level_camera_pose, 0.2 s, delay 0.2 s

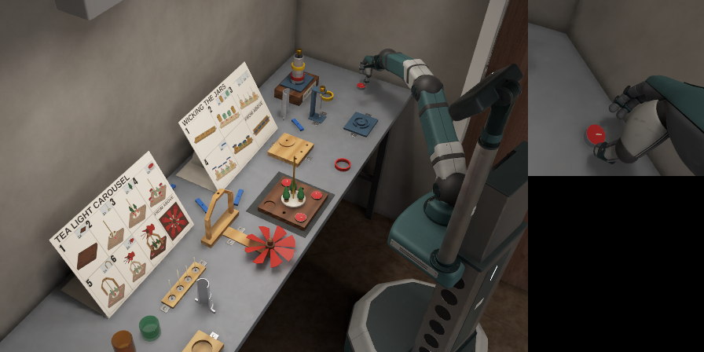R 439 1410 2052, -15 98 15, -3 -15 99, 50, tips 15 14 124, 24 79 125, 7 79 125. Base. Camera 1477, 1 70 72, 100 -1 0
R610853763485598515497485599050t500500500i500500500m500500500 B500500500

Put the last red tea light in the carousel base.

R609860766487599504497495600050
